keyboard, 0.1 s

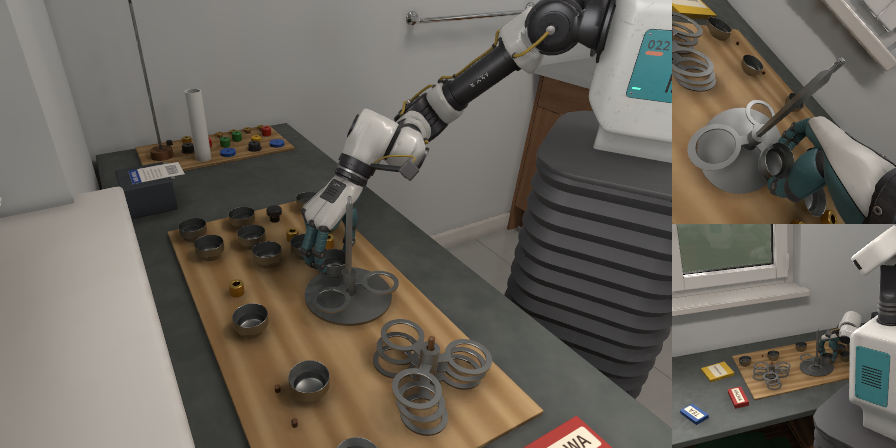R -6 482 677, 0 100 0, -73 0 -69, 49, tips 15 14 125, 24 79 125, 6 78 125, -10 43 56, -22 42 51. Base. Camera 1320, 0 52 85, 100 0 0

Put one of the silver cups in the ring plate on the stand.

> r1 z4 thumb 0 -2 0 index 0 3 0 middle 0 3 0
